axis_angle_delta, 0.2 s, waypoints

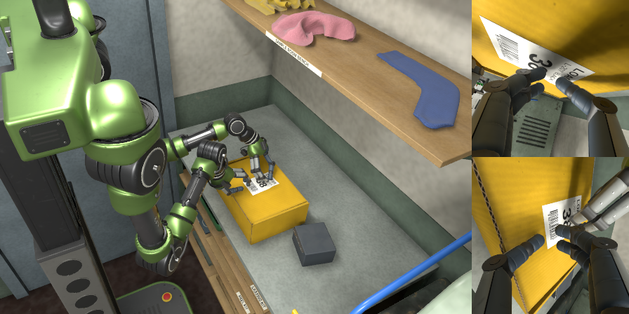R 478 24 1001, 75 2 -67, 67 2 75, 14, tips 0 -16 145, 12 15 146, -12 15 146. L 581 27 993, 1 -70 -71, 94 25 -23, 13, tips 0 16 145, 12 -14 146, -12 -15 147. Base. Camera 17 -794 1975, 35 66 -67, 90 -44 2

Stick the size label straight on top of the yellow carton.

right position: 0.2 -2.8 1.3; rotation: -0.04 -1.00 0.00 2.5; gripper: 1.5; thumb: 0.0 0.0 0.0; index: 0.0 0.0 0.0; middle: 0.0 -0.1 0.0
left position: -0.4 -0.1 -0.1; rotation: 0.43 0.90 -0.07 1.4; gripper: 3.0; thumb: 0.0 1.7 0.4; index: 0.0 0.0 0.0; middle: 0.0 0.0 0.0
base: 0.0 0.0 0.0
